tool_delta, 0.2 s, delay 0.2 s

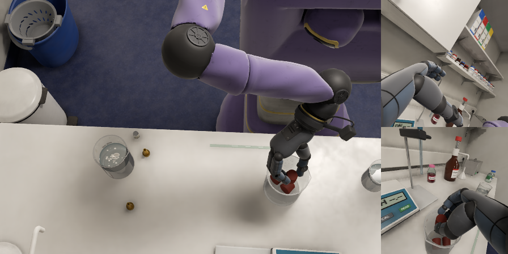R 147 919 267, 11 87 -49, -96 -3 -28, 17, tips 17 19 106, 26 52 107, 7 52 107. L 292 631 331, -99 7 -9, -6 39 92, 83, tips 17 11 104, 26 -92 107, 7 -92 107. Camera 1055, -6 92 38, 100 7 0

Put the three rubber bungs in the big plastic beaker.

R493499511500501501513t500494500i500508500m500509500 L500500500500500500500
